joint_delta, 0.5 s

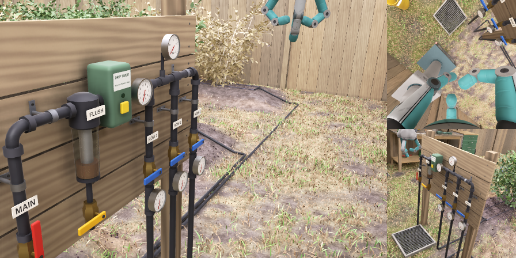R joints 74 -18 19 92 1 86 88, 77 -417 1171, 3 -2 -100, -95 -31 -2, 18, tips 0 4 177, 23 13 135, -23 13 134. Camera 1044 -213 1242, -85 -42 -32, -45 89 3

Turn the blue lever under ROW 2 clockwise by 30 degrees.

R522483521531519417426501t500496502i502501497m498501499
